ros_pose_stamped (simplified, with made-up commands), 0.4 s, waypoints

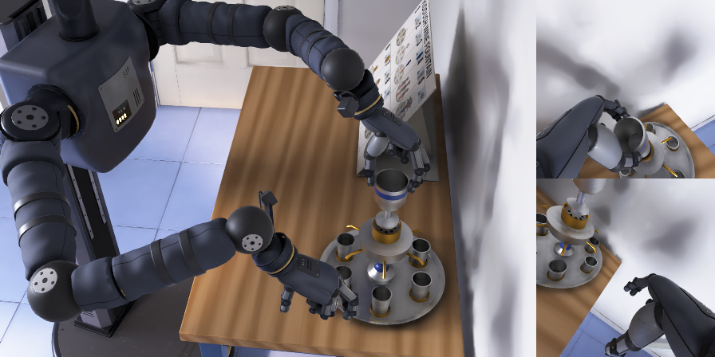R 640 -276 153, 0 -4 -100, 95 30 -1, 90, tips 15 -6 124, 23 99 126, 6 99 125, -10 40 66, -21 39 59. L 705 -49 268, 4 -25 -97, -98 -19 1, 54, tips 15 -12 125, 24 -80 125, 6 -81 125, -10 -43 56, -22 -42 51. Base. Camera 853 -927 1086, -30 67 -68, 93 37 -4
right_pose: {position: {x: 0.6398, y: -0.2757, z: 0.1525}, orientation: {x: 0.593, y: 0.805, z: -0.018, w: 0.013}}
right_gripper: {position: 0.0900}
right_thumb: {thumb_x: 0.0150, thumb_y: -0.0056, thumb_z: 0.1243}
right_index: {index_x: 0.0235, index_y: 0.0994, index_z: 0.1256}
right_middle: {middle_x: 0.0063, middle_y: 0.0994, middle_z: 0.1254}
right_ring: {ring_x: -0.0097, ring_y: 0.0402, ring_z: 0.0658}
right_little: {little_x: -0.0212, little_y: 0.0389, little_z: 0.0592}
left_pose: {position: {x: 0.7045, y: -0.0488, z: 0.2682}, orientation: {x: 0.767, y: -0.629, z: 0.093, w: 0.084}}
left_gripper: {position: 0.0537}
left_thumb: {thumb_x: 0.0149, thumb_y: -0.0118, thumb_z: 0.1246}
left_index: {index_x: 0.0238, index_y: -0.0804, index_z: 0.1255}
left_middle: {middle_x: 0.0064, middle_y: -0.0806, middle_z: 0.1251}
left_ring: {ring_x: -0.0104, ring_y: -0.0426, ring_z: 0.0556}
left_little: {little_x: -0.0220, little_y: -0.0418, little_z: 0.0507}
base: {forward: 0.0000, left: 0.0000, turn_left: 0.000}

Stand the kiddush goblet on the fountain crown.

right_pose: {position: {x: 0.6395, y: -0.2758, z: 0.1526}, orientation: {x: 0.593, y: 0.805, z: -0.018, w: 0.013}}
right_gripper: {position: 0.0898}
right_thumb: {thumb_x: 0.0149, thumb_y: -0.0056, thumb_z: 0.1241}
right_index: {index_x: 0.0234, index_y: 0.0988, index_z: 0.1252}
right_middle: {middle_x: 0.0062, middle_y: 0.0993, middle_z: 0.1251}
right_ring: {ring_x: -0.0096, ring_y: 0.0403, ring_z: 0.0661}
right_little: {little_x: -0.0210, little_y: 0.0391, little_z: 0.0590}
left_pose: {position: {x: 0.7046, y: -0.0476, z: 0.2653}, orientation: {x: 0.766, y: -0.630, z: 0.096, w: 0.080}}
left_gripper: {position: 0.0393}
left_thumb: {thumb_x: 0.0161, thumb_y: -0.0292, thumb_z: 0.1225}
left_index: {index_x: 0.0227, index_y: -0.0711, index_z: 0.1246}
left_middle: {middle_x: 0.0066, middle_y: -0.0725, middle_z: 0.1233}
left_ring: {ring_x: -0.0107, ring_y: -0.0428, ring_z: 0.0554}
left_little: {little_x: -0.0216, little_y: -0.0418, little_z: 0.0506}
